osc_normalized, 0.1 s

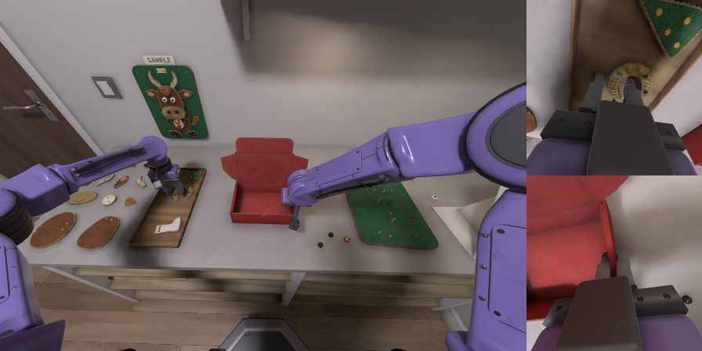R 513 -106 38, 43 -1 -90, -3 -100 0, 13. L 584 355 20, 0 0 -100, 11 -99 0, 37. Base. Head 0 45. Camera 131 1 563, 71 0 -71, 0 -100 0

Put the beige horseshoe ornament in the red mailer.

[0.000, 0.000, 0.000, 0.000, 0.000, 0.000, 1.00, 0.000, 0.000, 0.000, 0.000, 0.000, 0.000, 0.22, 0.000, 0.000, 0.000, 0.000, 0.000]
